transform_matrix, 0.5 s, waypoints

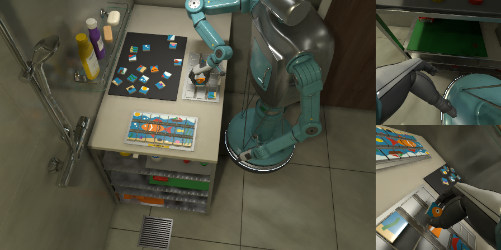R 416 -90 853, 0 0 -100, 94 -35 0, 35, tips 15 21 125, 21 72 126, 4 72 126. L 213 190 472, -42 -51 -75, -87 -3 50, 96, tips 15 12 123, 21 -106 124, 4 -106 125. Base. Camera 816 984 2219, -16 -52 -84, -95 30 0
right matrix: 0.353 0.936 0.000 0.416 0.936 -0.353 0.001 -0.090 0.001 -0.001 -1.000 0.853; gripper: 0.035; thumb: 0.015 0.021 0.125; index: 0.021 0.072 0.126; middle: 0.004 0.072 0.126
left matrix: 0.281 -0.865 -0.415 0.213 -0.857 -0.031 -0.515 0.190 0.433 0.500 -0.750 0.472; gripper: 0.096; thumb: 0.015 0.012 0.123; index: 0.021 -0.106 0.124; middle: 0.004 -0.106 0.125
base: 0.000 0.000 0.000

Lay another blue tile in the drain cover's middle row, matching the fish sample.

right matrix: 0.415 0.910 -0.001 0.407 0.910 -0.415 0.000 -0.079 0.000 -0.001 -1.000 0.843; gripper: 0.021; thumb: 0.016 0.033 0.123; index: 0.021 0.064 0.125; middle: 0.004 0.069 0.125
left matrix: 0.281 -0.865 -0.415 0.212 -0.857 -0.031 -0.515 0.190 0.433 0.500 -0.750 0.472
base: -0.001 0.000 0.000
